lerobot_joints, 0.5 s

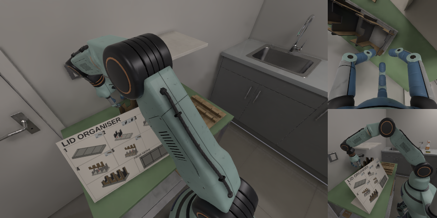R joints -8 34 76 -23 68 -77, 585 -11 203, 3 -35 -94, -6 94 -35, 35, tips 0 -26 147, 22 12 146, -22 12 146. Torso joints 311. Base. Camera 30 157 685, 53 -46 -72, -65 -76 0
{"j1.pos": -7.5, "j2.pos": 33.8, "j3.pos": 75.9, "j4.pos": -22.7, "j5.pos": 67.8, "j6.pos": -76.9, "grip.pos": 25, "thumb_x.pos": 0.0, "thumb_y.pos": -25.7, "thumb_z.pos": 146.5, "index_x.pos": 22.1, "index_y.pos": 12.3, "index_z.pos": 146.1, "middle_x.pos": -22.0, "middle_y.pos": 12.5, "middle_z.pos": 146.2, "t1.pos": 311.4, "forward.pos": 0.0, "left.pos": 0.0, "turn_left.pos": 0.0}

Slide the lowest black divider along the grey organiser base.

{"j1.pos": -8.1, "j2.pos": 33.0, "j3.pos": 74.9, "j4.pos": -22.4, "j5.pos": 69.9, "j6.pos": -77.2, "grip.pos": 25, "thumb_x.pos": 0.0, "thumb_y.pos": -25.8, "thumb_z.pos": 146.6, "index_x.pos": 22.2, "index_y.pos": 12.0, "index_z.pos": 146.0, "middle_x.pos": -22.2, "middle_y.pos": 12.3, "middle_z.pos": 146.3, "t1.pos": 311.3, "forward.pos": 0.0, "left.pos": 0.0, "turn_left.pos": 0.0}
